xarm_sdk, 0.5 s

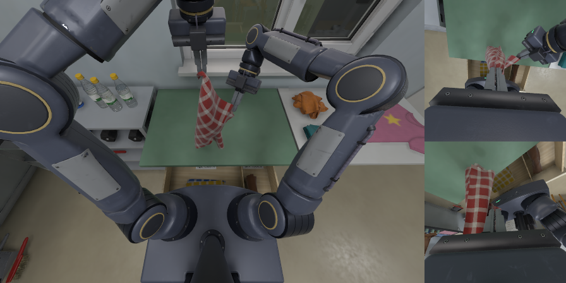R 424 -83 1069, -49 30 -82, -55 -83 2, 2. L 405 28 1246, 12 -1 -99, 4 -100 2, 2. Base. Head 0 60. Camera 40 0 1481, 50 0 -87, 0 -100 0
right.set_servo_cartesian([424.5, -82.7, 1069.5, 178.5, 34.8, -34.2])
right.set_gripper_position(15)
left.set_servo_cartesian([404.5, 28.3, 1245.9, 179.1, -6.6, 2.4])
left.set_gripper_position(16)
base.move(0.0, 0.0, 0.0)
head.move(0.0, 60.2)

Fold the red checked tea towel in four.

right.set_servo_cartesian([423.7, -92.8, 1091.8, 179.5, 28.3, -42.6])
right.set_gripper_position(0)
left.set_servo_cartesian([396.5, 49.1, 1239.1, 176.8, -7.2, 23.7])
left.set_gripper_position(0)
base.move(-0.2, 0.0, 0.0)
